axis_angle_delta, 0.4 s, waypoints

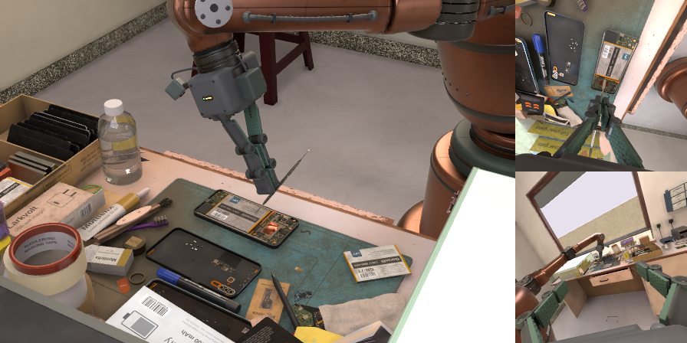R 572 -129 1072, 14 99 -7, 98 -15 -15, 138. L 606 664 856, -35 21 -91, -51 -86 0, 3. Camera 580 1456 1419, 4 -82 -57, -100 -4 -1

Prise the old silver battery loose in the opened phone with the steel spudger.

right position: -0.1 0.0 0.0
left position: -0.2 -0.4 -1.2; rotation: 0.49 0.87 -0.03 7.1; gripper: 0.0
